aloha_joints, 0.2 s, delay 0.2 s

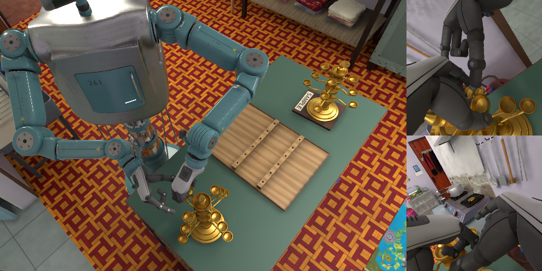R joints 60 6 -83 87 -4 -49 144, 521 172 1109, 25 87 -42, 96 -28 0, 59, tips 15 -4 124, 15 97 125, 6 43 74. L joints 72 55 -79 103 72 -50 5, 500 207 1064, 3 3 -100, -72 69 0, 31, tips 15 -15 124, 15 -78 125, 6 -44 75. Torso joints 445. Base. Camera 865 263 1939, -54 3 -84, 15 99 -7
[1.258, 0.957, -1.386, 1.800, 1.255, -0.871, 0.085, 0.32, 0.015, -0.015, 0.124, 0.015, -0.078, 0.125, 0.006, -0.044, 0.075, 1.043, 0.104, -1.442, 1.524, -0.078, -0.848, 2.505, 0.61, 0.015, -0.004, 0.124, 0.015, 0.097, 0.125, 0.006, 0.043, 0.074, 0.445, 0.000, 0.000, 0.000]

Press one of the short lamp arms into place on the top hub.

[1.249, 0.917, -1.379, 1.829, 1.060, -0.934, 0.389, 0.32, 0.015, -0.015, 0.124, 0.015, -0.078, 0.125, 0.007, -0.044, 0.074, 1.043, 0.104, -1.442, 1.523, -0.078, -0.847, 2.505, 0.62, 0.015, -0.004, 0.124, 0.014, 0.097, 0.125, 0.006, 0.044, 0.073, 0.445, 0.000, 0.000, 0.000]
